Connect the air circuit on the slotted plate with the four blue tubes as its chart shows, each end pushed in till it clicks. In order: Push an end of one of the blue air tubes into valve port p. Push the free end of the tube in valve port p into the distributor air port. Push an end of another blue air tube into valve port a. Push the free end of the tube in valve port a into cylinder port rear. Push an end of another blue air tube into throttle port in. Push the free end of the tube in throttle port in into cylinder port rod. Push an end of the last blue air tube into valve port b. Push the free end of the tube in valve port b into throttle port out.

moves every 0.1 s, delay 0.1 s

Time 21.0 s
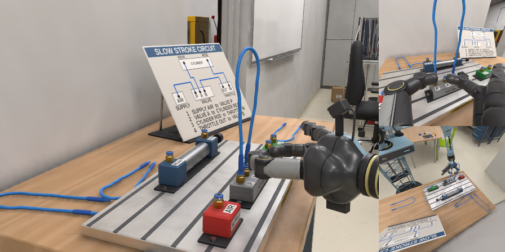C514 R536546405432509573573501568016t500479658i530620662m500518661r470623659e606436394

R521491526495480494500i500503497
R513494528496479493500i500502498
R506497528496480494500
R498502525498486495500i500504497
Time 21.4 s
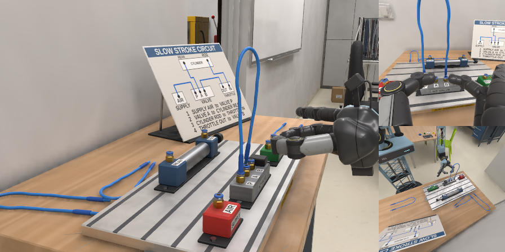C514 R543543415414520548549501587026t500474658i530622659m500524661r470625657e612417397

R492506519499492497500
R490507511i500502498
R493505506500499499500m500500499
hold
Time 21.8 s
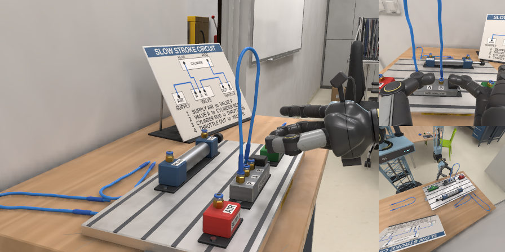C514 R540545422410523538539502592028t500473658i530625657m500524661r470625657e610413400

hold
hold
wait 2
R497501502501499500500t500503500m500498500
R493502503502498501500t500502499i500499501
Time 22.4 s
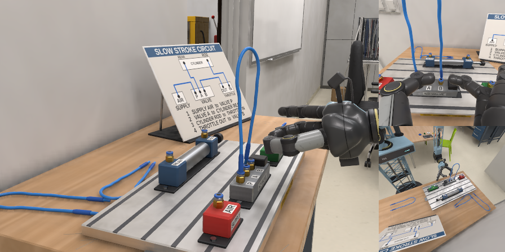C514 R540545422410524538539501592027t500473658i530625657m500524660r470625657e609413401

R490504505504497502500t500505498i500495504m500492497r500497502
R489504505506496502500t500502500i500499500m500498500r500500499
R488504506507495501500t500502499i500499501m500496499r500500499
R487504506505496501500t500506498i500495504m500491497r500495505
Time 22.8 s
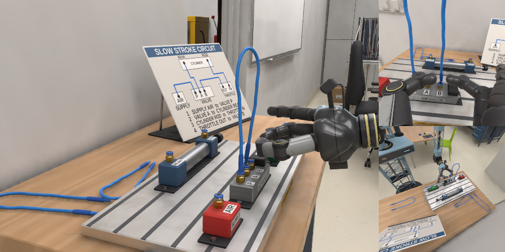C514 R535547424408519535535495594019t500477657i530622659m500519659r470623658e608417400

R487503506503498501500t500499500i500502499m500501501r500502499e497509498
R490502504t500499501m500502502
R493501503m500503503
R495501502t500501500i500500499m500497500r500500499
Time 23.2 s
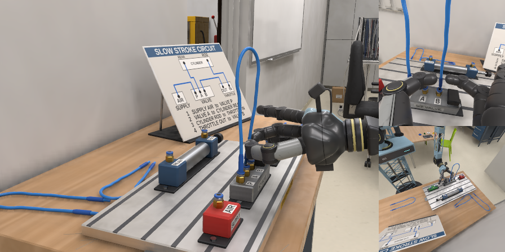C514 R530548426407517533532492594017t500478657i530624657m500518659r470624658e606421399

Rt500502500i500500499m500499500r500501499
Ri500501499m500498499r500501499
Rt500502501m500499501
R500500501t500505501m500496501
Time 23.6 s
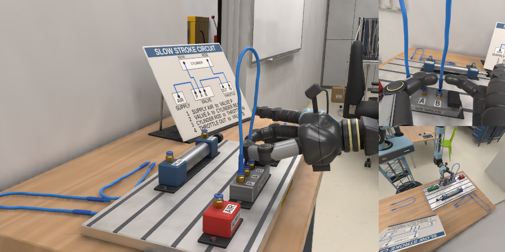C514 R529548426407517533532492594014t500479657i530621661m500516659r470622659e606421399

Rm500496500
Rt500505500m500495500
Rt500505500m500495500
Rt500501500m500495500
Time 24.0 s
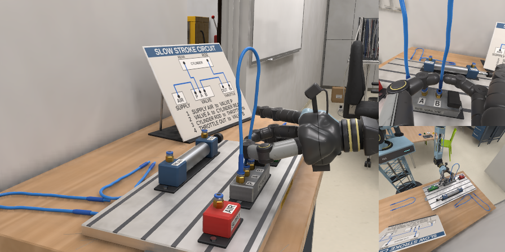C514 R529548426407517533532492594005t500484658i530622659m500512660r470622659e606421399

Rt500505497i500501499m500491495r500501499
Rt500510493i500497502m500483489r500497502
Rt500515491i500493505m500478485r500493506
Ri500492506r500492506
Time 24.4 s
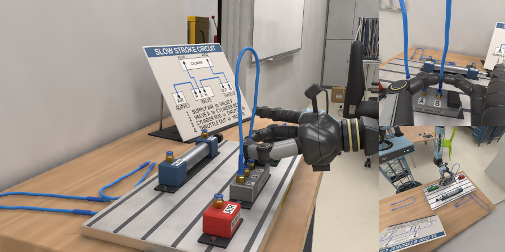C514 R529548426407517533532492594002t500485658i530618663m500510660r470618662e606421399

Rt500514492i500495504r500494504
Ri500498501m500478486r500495504
Rt500514491r500493505
Ri500499500m500477485r500493505
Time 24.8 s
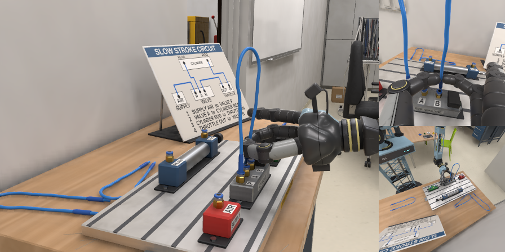C514 R529548426407517533532492594001t500485658i530609670m500510660r470611668e606421399

Rt500515491i500495503r500497502
Ri500493504r500501499
Ri500493504
R500499500
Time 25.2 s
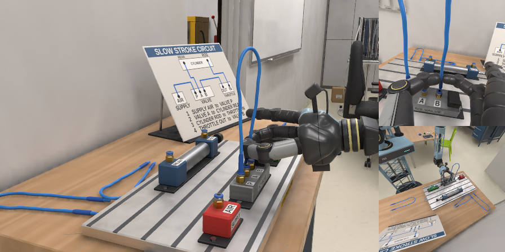C514 R529548426407517533532492594001t500486658i530603673m500510660r470604673e606421399

R500494500i500496502
R501488500
R505481498
R508476494i500497501
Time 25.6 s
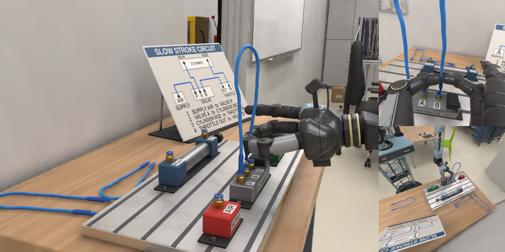C514 R530545426407517533532492594001t500486658i530599675m500510660r470603673e606419400

R513478483500504500500
R514482471501508499500
R508488462502512498500i500498501
R499492458501514498500
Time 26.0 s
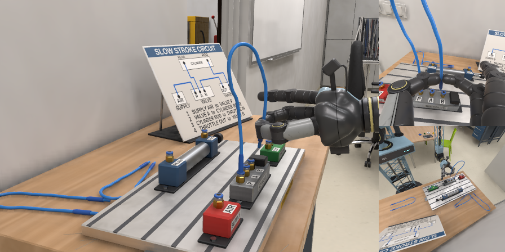C514 R535536418410518540539491592001t500486657i530596676m500510660r470603673e612410401

R493491459499515497500
R490487460499515497500
R488486461498515497500
R485490462497515498500
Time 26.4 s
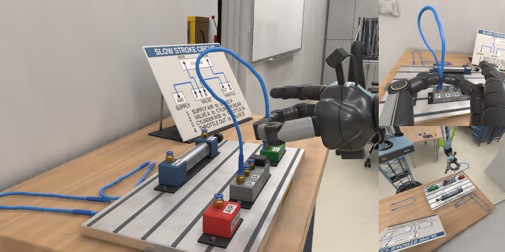C514 R532532401422522558557489581001t500486657i530595677m500510660r470603673e612411401

R480495465496515498500
R476499469496515497500e485528496
R470502477496512498500
R466505485497509499500
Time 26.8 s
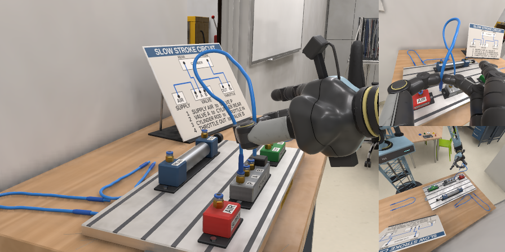C514 R524530387438529573574490567001t500486657i530595677m500510660r470603673e606420399

R468509493
R475510497499501500500
R486510500
R494508501
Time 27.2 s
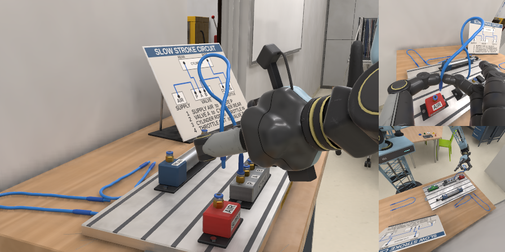C514 R512534384444531577578491561001t500486657i530595677m500510660r470603673e599432399

R499505501
hold
hold
hold
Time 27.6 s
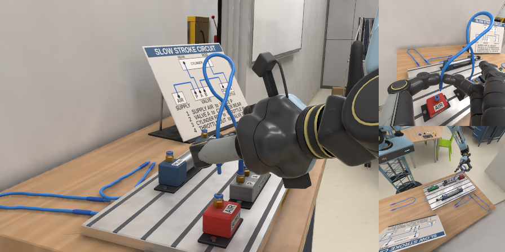C514 R512536384443531576578491562001t500486657i530595677m500510660r470603673e599434399

hold
R502502498499500501500
R503505496497500503500
R503507495497500503500
R502507496498500503500
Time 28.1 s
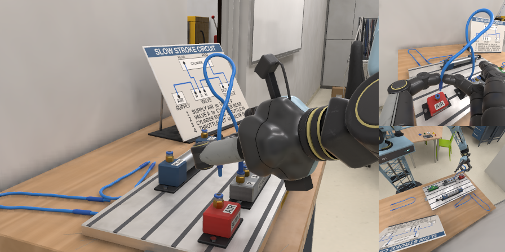C514 R512537383442531575578494562001t500486657i530595677m500510660r470603673e599434399

R501507498
R501507499499500501500
R500506501
R500506501
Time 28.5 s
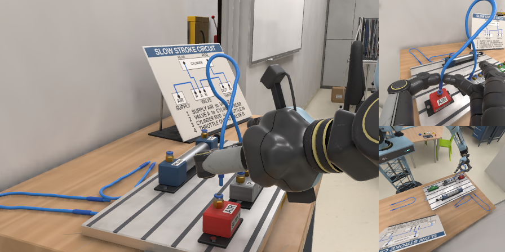C514 R513539382441531575578497562001t500486657i530595677m500510660r470603673e600437398

R499506502
R499505502
R499504502
R500503501
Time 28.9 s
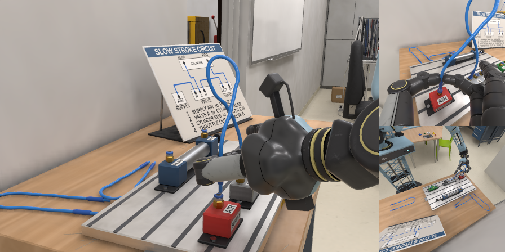C514 R512542382441531575578498562001t500486657i530595677m500510660r470603673e599439398

R500502500
hold
hold
hold
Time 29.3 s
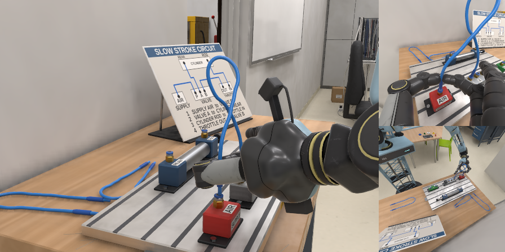C514 R512543382441531575578498562001t500486657i530595677m500510660r470603673e599439398

hold
R501503500
R501506500
R500509500
R500511501
R500513501
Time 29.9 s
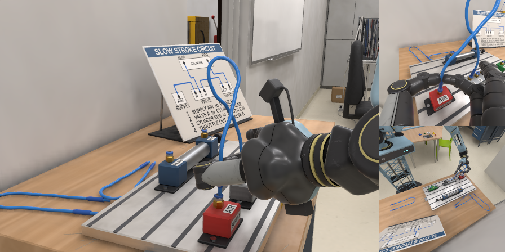C514 R512544382441531575578498562001t500486657i530595677m500510660r470603673e599440397

R501515500
R501515500
hold
R500504501
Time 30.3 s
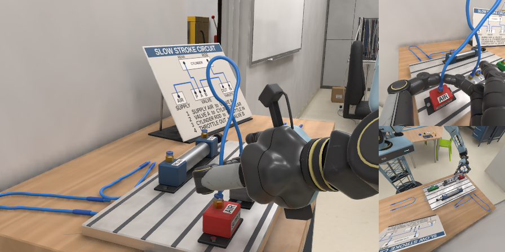C514 R513546382441532574578498562002t500486657i530595677m500511660r470603673e598442397

R501499501
R500497501
R500495500
Rt500511494i500498500m500479487r500504497
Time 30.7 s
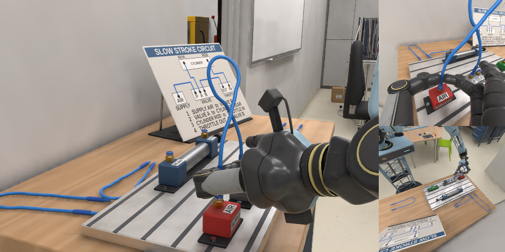C514 R513547382441531575578498562002t500486657i530595677m500511661r470603673e598442397

R500498500t500508496i500496501m500484491r500503498
Rt500506497i500498501m500487493
Rr500505497
Ri500502499
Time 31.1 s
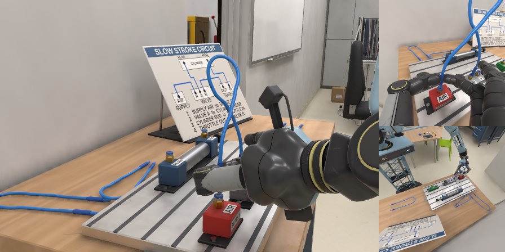C514 R512546382441531575578498562002t500486657i530592677m500511661r470602674e598441397

hold
hold
R500502500
R500504500
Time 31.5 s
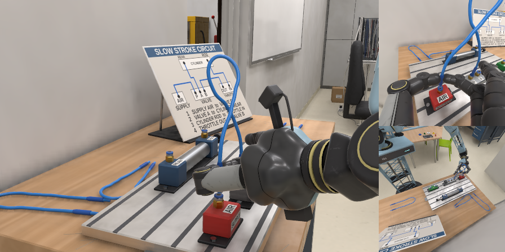C514 R512546382441531575578498562003t500485657i530593677m500511661r470606672e598441397

R500505500
R500505501
R501505501t500508496i500501500m500485491r500501499
R501506501t500509495m500483489e504504496
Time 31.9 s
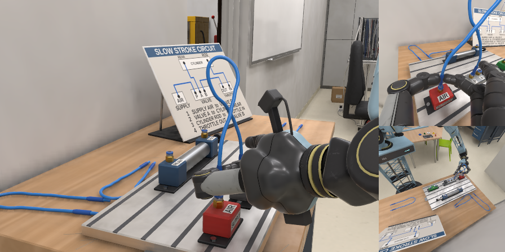C514 R512547382441531575578498562003t500485657i530594676m500511661r470606671e598443397

Rt500511494m500481488e502504497
R501505500t500512494m500479487
R500503501t500513493m500477485
R500501501t500514492m500475483
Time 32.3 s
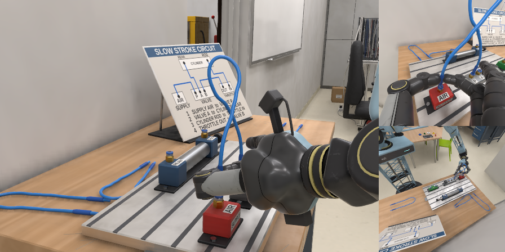C514 R512547382441531575578498562002t500486657i530595676m500511661r470603674e599443397

R501498500
R501496501
Rt500513493i500499500m500477485
R500498500t500510495i500497501m500482489r500504498
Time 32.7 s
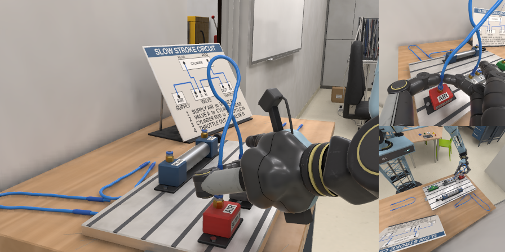C514 R513547382441531575578498562002t500486657i530595676m500511661r470603674e599442397

Rt500506497i500497501m500487493r500503498
Ri500499501r500503498
Ri500501500r500502498
Rr500500499
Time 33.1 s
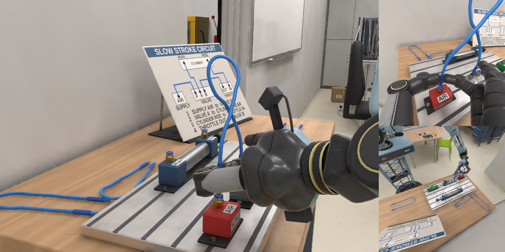C514 R513546382441531575578498562003t500485657i530592677m500511661r470605672e599442397

Rr500498501
Ri500501499r500494503
R500500501
R500502501
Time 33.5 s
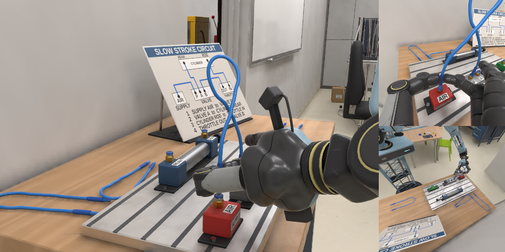C514 R513546382441531575578498562003t500485657i530593677m500511661r470603673e599442397

R500505500r500496502
R500506500
R500506500
R501508501t500508496m500484490r500498501
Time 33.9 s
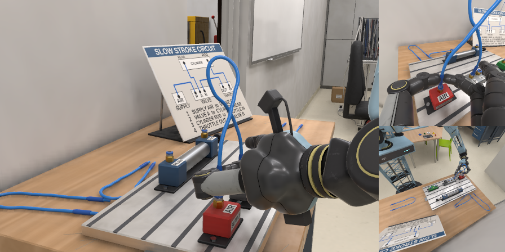C514 R512547382441531575578498562003t500485657i530594676m500511661r470598675e599443397

R501509501t500510495m500482489
Rt500511494m500480487r500498500
Rt500512494m500479486
R500501500t500513492m500477484r500499500
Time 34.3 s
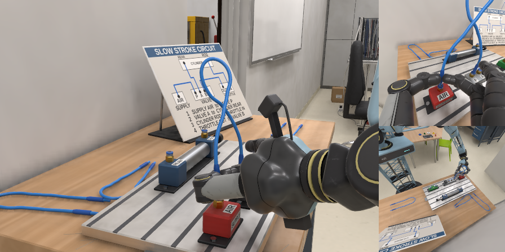C514 R512549382441531575578498562001t500486657i530594676m500510660r470596676e598444397

R500498500t500514492m500476484
R500496500
R501494500t500513492m500478485r500499501
Rt500509495i500498501m500484490r500497501
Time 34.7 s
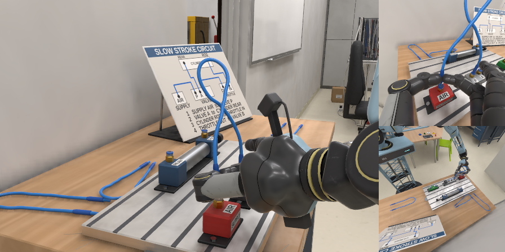C514 R512548382441531575578498562000t500487657i530594676m500510660r470595676e599443397

R500498500t500506497i500497502m500489494r500496502
Ri500499501r500498501
Rr500501500
Ri500501499r500502499
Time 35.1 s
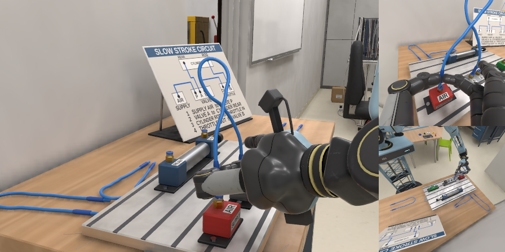C514 R512547382441531575578498562001t500486658i530592677m500510661r470592678e599442397

hold
hold
R501499500503500501500
R501499500506500503500
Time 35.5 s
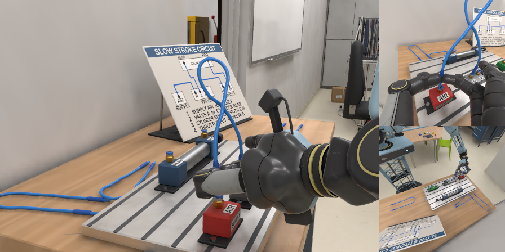C514 R512547382441531575578498562001t500486658i530593677m500510661r470593677e599442397

R502499499508500504500t500508495i500501500m500487492r500501500
R501499499509500504500t500507496m500489494
R501499499509500504500
R501500500509499504500t500508495m500488493
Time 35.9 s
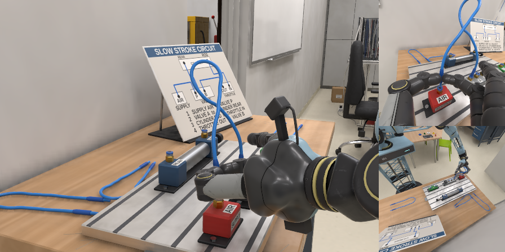C514 R513546382440521577578495562000t500486658i530594676m500510661r470595677e601449394

R501499499507499503500t500507496m500489494
R502497499505500503500
hold
hold
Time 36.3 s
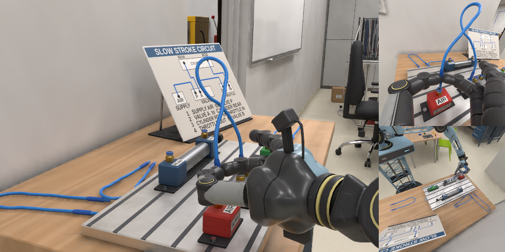C514 R513546381439511579578492562000t500486658i530594677m500510661r470595677e603455392

hold
hold
hold
R500501500503500504500
R500501500505500507500
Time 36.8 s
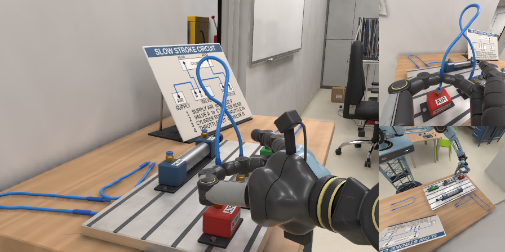C514 R514545381439509579579492561000t500486658i530594677m500510661r470595677e603456392

R500502499505499507500t500508495m500488493
R500501500504499506500t500507495m500490494
R501501501503500505500
R500502500502500503500
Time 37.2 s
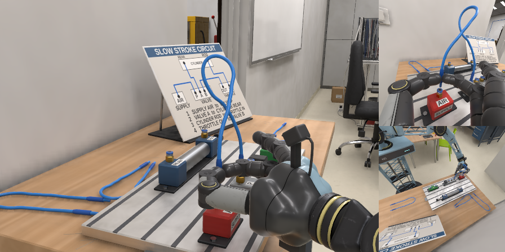C514 R514546381439498579579496561000t500486658i530594677m500510661r470595677e605463390

R500503500
R500504500
R500505501
R500505501
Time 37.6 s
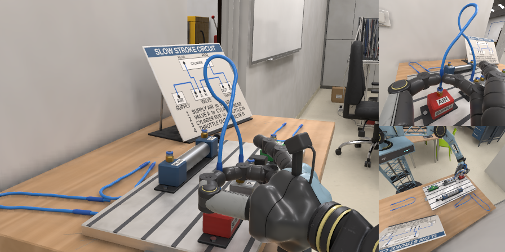C514 R514547381439496579579497561000t500486658i530594677m500510661r470595677e605466390

R500504501
R501504500
hold
Rt500508495m500489494
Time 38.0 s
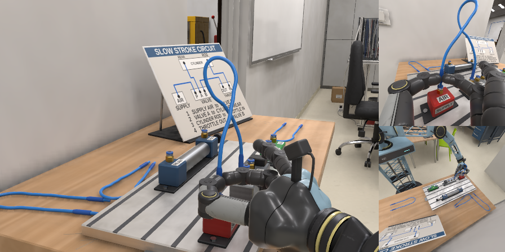C514 R514549381439496579579497561000t500486658i530594677m500510661r470595677e605468390

Rt500509494m500486492
Rt500511493m500484491
Rt500512492m500482489
Rt500514491m500480487
Rt500515489m500478485
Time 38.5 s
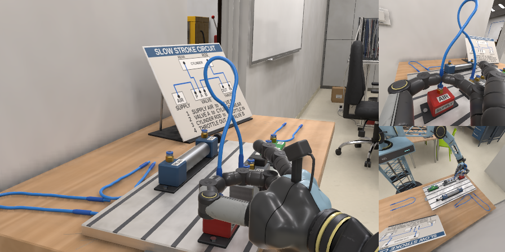C514 R514549381439496579579497561000t500486658i530594677m500509661r470595677e605468390

hold
R500501501
R500503501
R500506501
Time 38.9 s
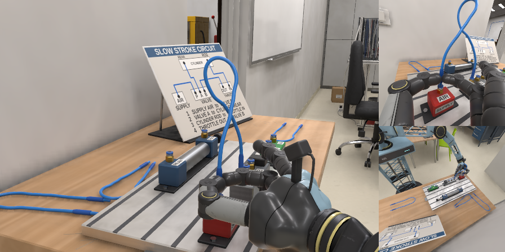C514 R513549381439496579579497561000t500486658i530594677m500509661r470595677e605468390

R500508501
R500508501
R501509501
R501510501
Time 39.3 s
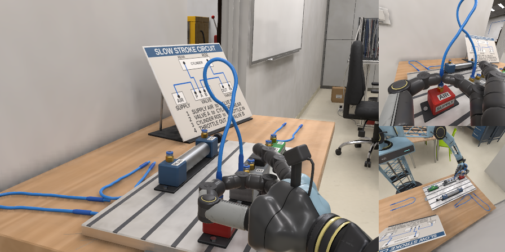C514 R513550381439496579579497561000t500486658i530594677m500509660r470595677e605470390

Re503507498
hold
R500504501t500514491m500477483
R500502501
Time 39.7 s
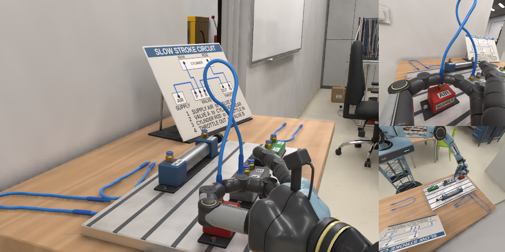C514 R513552381439496579579498561000t500486658i530594677m500509661r470595677e606472389

R500500501
R500499501
hold
hold
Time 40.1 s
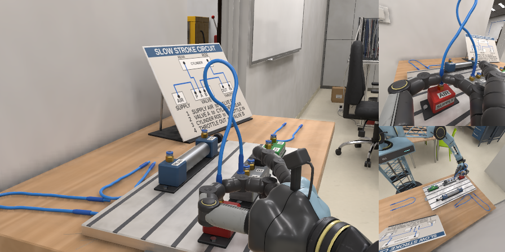C514 R513552381439496579579497561000t500486658i530594677m500509660r470595677e606471389

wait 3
Rt500507496m500487493
R500500501t500500501m500499500
Rt500499500m500501500
R500500500
Rt500499499m500501499
